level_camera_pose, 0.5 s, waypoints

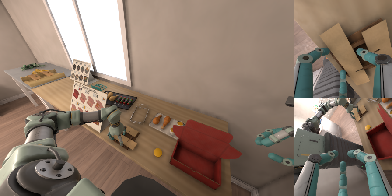R 336 273 154, -85 53 0, 53 85 -1, 29, tips 0 -23 147, 20 11 146, -20 11 146. L -191 635 418, 0 100 0, 52 0 86, 79, tips 0 47 146, 41 -23 147, -41 -24 147. Base. Head 30 35. Camera 664, 0 58 82, 100 0 0
R584568289415553500553585499029t500500500i500500500m500500500 L452659354500600500552500586079t500500500i500500500m500500500 B500500500 E500500

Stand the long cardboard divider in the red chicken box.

R584568289415553500553585499030i501500500m499500500 L452659354500600500552500586077t500498500i498501500m502501500 E499500
